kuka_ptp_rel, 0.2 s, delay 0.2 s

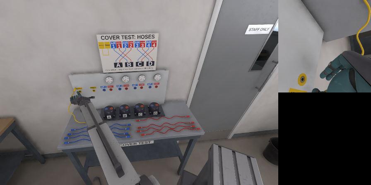R joints 31 85 208 34 -22 166, 838 -444 1075, 83 -52 21, 36 21 -91, 30, tips 21 26 122, 21 68 123, 4 74 123, -12 74 119, -28 76 107. Torso joints 699. Base. Head -64 35. Camera -8 90 1696, 35 -74 -58, -90 -43 0

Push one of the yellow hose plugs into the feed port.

; hold
